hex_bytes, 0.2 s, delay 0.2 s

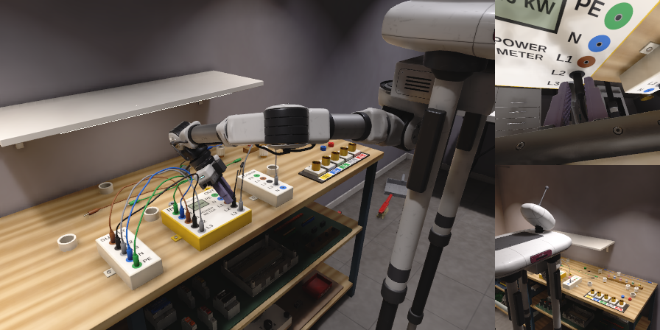R -55 534 891, 56 82 -13, 21 1 98, 19. Base. Camera 611, 0 43 90, 100 0 0

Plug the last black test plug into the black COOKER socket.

8BD7A96C87DA8F0786D2C800800800
